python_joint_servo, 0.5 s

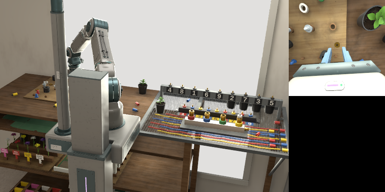R joints -26 54 21 81 -23 50 52, 537 375 71, 1 -1 -100, 2 -100 1, 34. Torso joints 596. Base. Camera -1424 -541 962, 89 22 -40, 25 -97 3
arm.servo_j([-0.447, 0.935, 0.365, 1.405, -0.397, 0.875, 0.915])
arm.gripper.move(0.034)
torso.move(0.596)
base.move(0.000, 0.000, 0.000)

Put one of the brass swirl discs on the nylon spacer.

arm.servo_j([-0.451, 0.958, 0.354, 1.410, -0.403, 0.846, 0.919])
